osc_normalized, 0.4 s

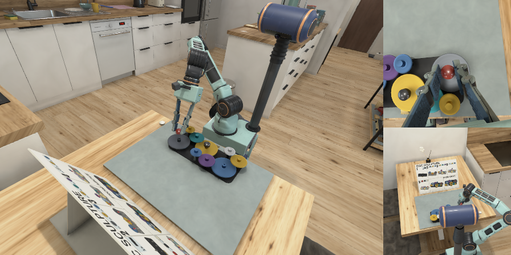R 393 -75 867, 41 5 -91, 10 -99 -1, 26. Base. Camera 931 282 1372, -69 -38 -61, -54 84 9

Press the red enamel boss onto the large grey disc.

[-0.007, 0.008, -0.171, 0.000, 0.000, 0.000, 1.00, 0.000, 0.000, 0.000]
